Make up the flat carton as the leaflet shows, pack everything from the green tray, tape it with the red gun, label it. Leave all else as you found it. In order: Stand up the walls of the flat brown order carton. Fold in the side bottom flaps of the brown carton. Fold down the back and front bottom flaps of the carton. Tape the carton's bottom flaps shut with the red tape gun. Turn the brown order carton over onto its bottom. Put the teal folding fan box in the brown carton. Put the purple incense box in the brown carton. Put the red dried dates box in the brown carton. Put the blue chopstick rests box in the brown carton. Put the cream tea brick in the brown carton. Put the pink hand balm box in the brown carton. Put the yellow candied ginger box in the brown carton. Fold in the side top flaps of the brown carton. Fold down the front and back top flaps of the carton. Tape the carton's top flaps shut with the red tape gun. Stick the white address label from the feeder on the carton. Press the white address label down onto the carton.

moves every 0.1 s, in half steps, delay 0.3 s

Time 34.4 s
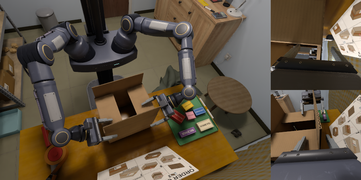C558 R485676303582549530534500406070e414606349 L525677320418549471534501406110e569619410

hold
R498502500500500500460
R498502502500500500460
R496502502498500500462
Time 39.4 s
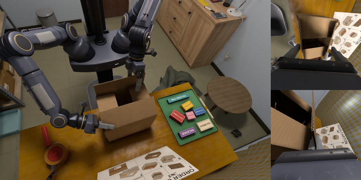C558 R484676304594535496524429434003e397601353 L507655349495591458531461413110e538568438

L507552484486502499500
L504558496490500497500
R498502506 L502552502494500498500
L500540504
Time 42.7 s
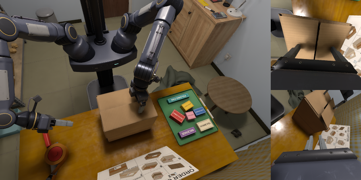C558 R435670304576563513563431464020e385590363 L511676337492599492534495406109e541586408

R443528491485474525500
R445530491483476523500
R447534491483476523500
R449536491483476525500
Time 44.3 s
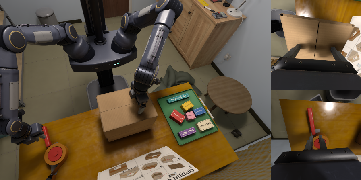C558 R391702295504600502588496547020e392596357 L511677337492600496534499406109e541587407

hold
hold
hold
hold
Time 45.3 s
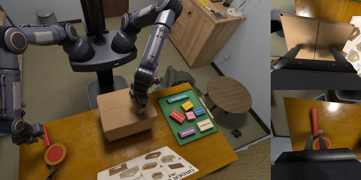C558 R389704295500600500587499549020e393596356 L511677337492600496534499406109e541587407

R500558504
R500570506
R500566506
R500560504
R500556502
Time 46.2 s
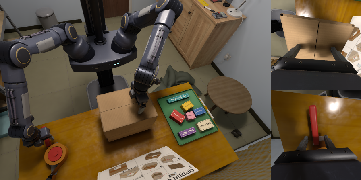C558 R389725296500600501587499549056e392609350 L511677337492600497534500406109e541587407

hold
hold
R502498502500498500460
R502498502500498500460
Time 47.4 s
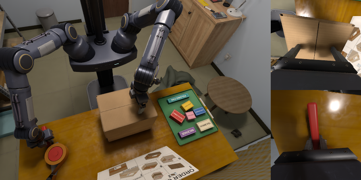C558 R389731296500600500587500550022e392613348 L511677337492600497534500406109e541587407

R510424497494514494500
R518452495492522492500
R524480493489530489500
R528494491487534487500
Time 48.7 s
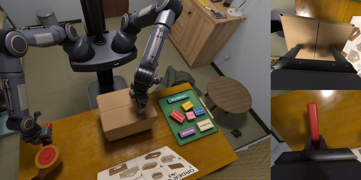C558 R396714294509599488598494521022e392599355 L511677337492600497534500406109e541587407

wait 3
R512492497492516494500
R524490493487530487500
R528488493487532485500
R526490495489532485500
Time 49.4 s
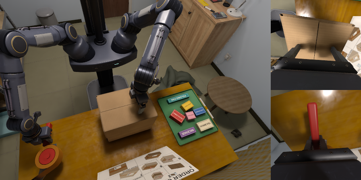C558 R397714293510599486598493516022e392598355 L511677337492600497534500406109e541587407

R528486493489532483500
R526484493489532483500
R526482493489532483500
R528482495491530482500
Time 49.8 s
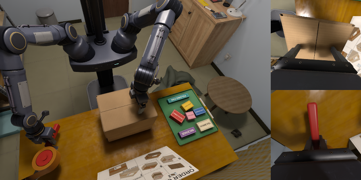C558 R402712292515596477598483495022e392596356 L511677337492600497534500406109e541587407

R528480495491532480500
R526478495491532480500
R526476495491530480500
R526476495491530478500
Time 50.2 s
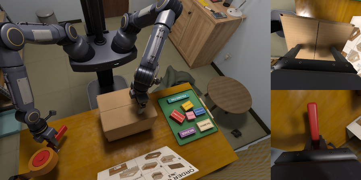C558 R408709290522591465590467470022e390594359 L511677337492600497534500406109e541587407

R524474497491530478500
R524472497493528478500
R524470497493528476500
R524472497493528476500
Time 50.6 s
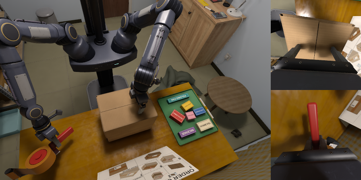C558 R414705288526585455574452452022e386592361 L511677337492600497534500406109e541587407

R522470499493528476500
R522468499493526476500
R522466501493524476500
R522466501495524474500
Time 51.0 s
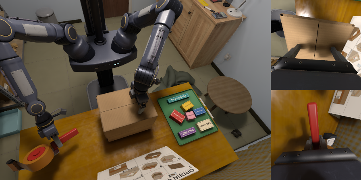C558 R419699287530578445551438440022e378592364 L511677337492600497534500406109e541587407

R520466501495524474500
R520466503495524472500
R520464503495524472500
R520462503495524472500
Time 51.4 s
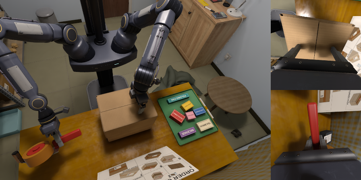C558 R423693287533571438528429435022e370595367 L511677337492600497534500406109e541587407

R520462505497522472500
R518460507496520470500
R516458507494520470500
R516460509494520470500
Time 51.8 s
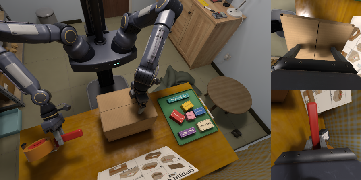C558 R427686287535561429499425434022e360602370 L511677337492600497534500406109e541587407

R516460509496518470500
R516460509496518470500
R515458511496518468500
R515458513496516468500
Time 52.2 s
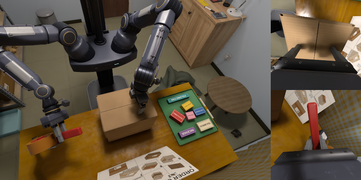C558 R430677289537550422468428439022e350612373 L511677337492600497534500406109e541587407

R513458513496516468500e478552505
R513458515496514468500e482548505
R511458515496514468500e486548503
R511458515498514466500e490550501
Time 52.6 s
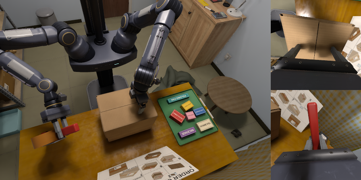C558 R433669291538540417445437445022e345619374 L511677337492600497534500406109e541587407

R509458518498512466500e490552503
R509458522496512466500
R509456522496512466500
R509458522498510464500
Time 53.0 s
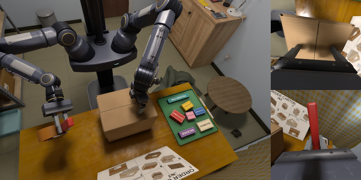C558 R435660294537530412425454453022e342630375 L511677337492600497534500406109e541587407

R507458522496508464500
R505458524496508464500
R505458526498506466500
R505458526498506464500
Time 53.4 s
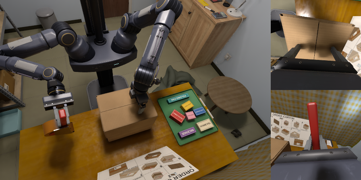C558 R436650299536516408410480461022e341646376 L511677337492600497534500406109e541587407

R507462526496506464500
R511470527496504466500
R524490529497502474500
R531510522497502486500
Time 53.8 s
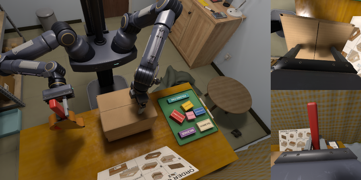C558 R437643303535507406406502465022e342654375 L511677337492600497534500406109e541587407

R523512513500502494500
hold
hold
hold
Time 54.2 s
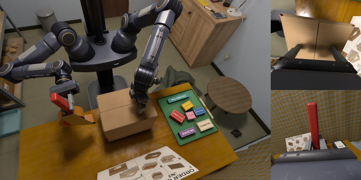C558 R442642308533499406407517467022e348666372 L511677337492600497534500406109e541587407

hold
R522502509
R543506516500498500500
R543504516
R529502513
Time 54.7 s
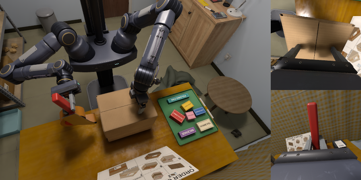C558 R443643309533500406407517467022e350667370 L511677337492600497534500406109e541587407

R516496509
R510490507
R510478507502498496500
R512466507500498498500
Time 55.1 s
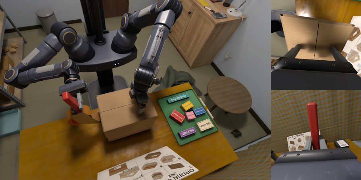C558 R449644311533500406407515467022e356668365 L511677337492600497534500406109e541587407

R514460507500498498500
R514458507500498498500
R514458507498498498500
R514458507498498498500
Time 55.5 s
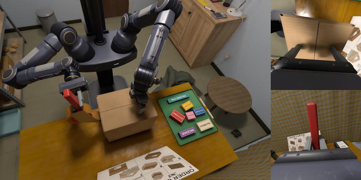C558 R451640311533500406406512467022e357664362 L511677337492600497534500406109e541587407

R516460507500498500500
R518462509498500502500
R523466511498500502500
R527472511496498506500
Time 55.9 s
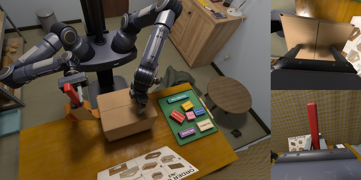C558 R453631312533501406406507467022e360654357 L511677337492600497534500406109e541587407

R531482512495498512500
R533490514495500512500
R523494511496500508500
hold
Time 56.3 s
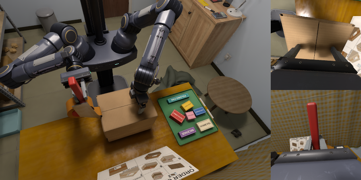C558 R458625314534500406406502466022e366647353 L511677337492600497534500406109e541587407

hold
hold
hold
hold
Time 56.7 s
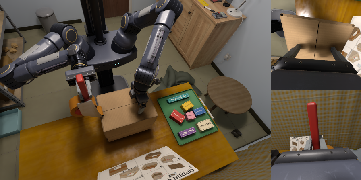C558 R461625315534500406406498466022e369645351 L511677337492600497534500406109e541587407

R500498502
hold
R500498504
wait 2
R516498507498500506500
R533498512497500510500 L502506504
R539496516496500508500 L502472500498500500500
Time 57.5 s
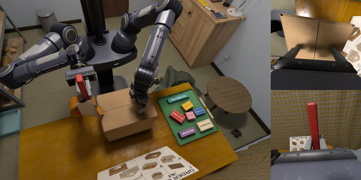C558 R461625315534500406406498466022e368645351 L511677337492600497534500406109e541587407

R539496516496500508500 L506434492496500498500
R537496518497500510500 L511416471490500497500
R539496518495500510500e553488483 L516416453484500495500
R539498516495500510500e549488485 L519424445482500495500
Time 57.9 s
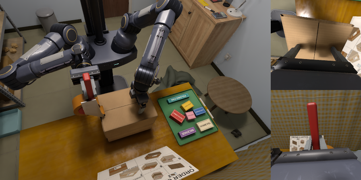C558 R468625317534500406406492466022e377641347 L512673336492600496534499406110e540585409

R539498516497500510500e547482488 L521426443482500493500
R541498518497500512500e547482488 L521422441482500493500
R545500520493500514500 L519424443482500493500
R559504525489500525500 L519424441482500493500
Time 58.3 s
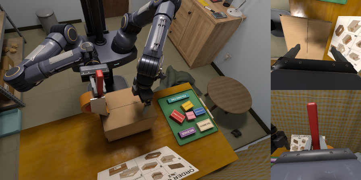C558 R476625320534500406407484467022e388637344 L516655326496599485534487407110e537583409

R574508528490500533500 L521424441482502493500
R578514530488500535500 L521426443482502493500
R576518530488498535500 L519430447482500493500
R576522530488498535500 L510456467
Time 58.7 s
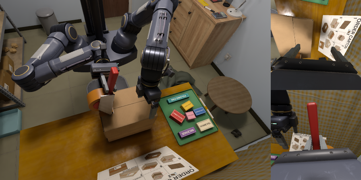C558 R486625324533500406410471468022e398633342 L519641314500596473533474409110e534583407

R576526530488500535500 L501484490
R574530530488500535500 L500498502498500500500
R574534530488498535500
R574538528488500533500
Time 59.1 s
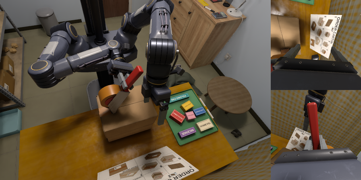C558 R505630331534500406423442473022e423624344 L523627303504593463531463412110e530585402

R576542530490500533500e584512528
R574536530491500526500 Le506508496
R570528528493498520500 L494504506
R561514525 L475530523508500502500
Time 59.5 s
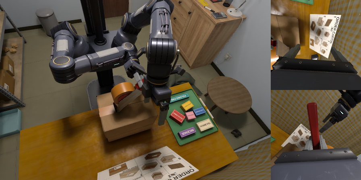C558 R522638336533499406442421480022e441624350 L523627303504592462531463413110e530585403

R553502523 L450556541514500505500
R551498521 L438572547516500507500
R553498521500500498500 L438574549518500507500
R555498521 L440572549518500507500
